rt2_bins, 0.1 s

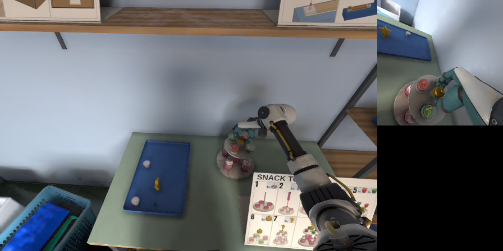R 510 -449 193, 0 1 -100, 88 48 0, 25, tips 15 28 124, 24 66 125, 6 70 125, -9 41 57, -21 41 51. Base. Head -20 43. Camera 80 -34 802, 68 -25 -69, -35 -94 0

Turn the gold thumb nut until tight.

0 128 128 128 128 128 128 230 128 127 128 128 128 128 128 128 128 128 128 128 128 129 127 128 128 128 128 128
